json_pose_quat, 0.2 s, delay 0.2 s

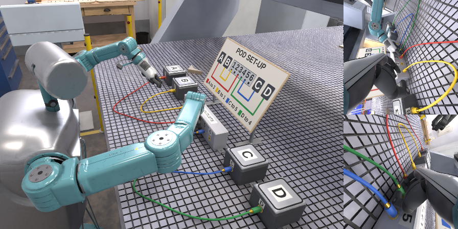R 656 63 25, 42 -5 -91, -3 100 -7, 3, tips 20 34 105, 18 58 108, 7 46 62. L 535 293 129, 45 17 -88, -34 94 0, 14, tips 17 -27 106, 17 -68 108, 7 -43 74. Base. Camera 264 -733 677, 27 79 -56, 95 -31 1
{"right": {"position": [0.656, 0.063, 0.025], "rotation": [0.215, -0.024, 0.976, -0.033], "gripper": 0.003, "thumb": [0.020, 0.034, 0.105], "index": [0.018, 0.058, 0.108], "middle": [0.007, 0.046, 0.062]}, "left": {"position": [0.535, 0.293, 0.129], "rotation": [0.245, -0.168, 0.954, 0.044], "gripper": 0.014, "thumb": [0.017, -0.027, 0.106], "index": [0.017, -0.068, 0.108], "middle": [0.007, -0.043, 0.074]}, "base": [0.000, 0.000, 0.000]}

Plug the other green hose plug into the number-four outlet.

{"right": {"position": [0.652, 0.062, 0.026], "rotation": [0.216, -0.018, 0.976, -0.034], "gripper": 0.000, "thumb": [0.020, 0.051, 0.095], "index": [0.023, 0.040, 0.095], "middle": [0.007, 0.046, 0.061]}, "left": {"position": [0.536, 0.293, 0.128], "rotation": [0.244, -0.168, 0.954, 0.044], "thumb": [0.017, -0.026, 0.106], "index": [0.017, -0.068, 0.107]}}
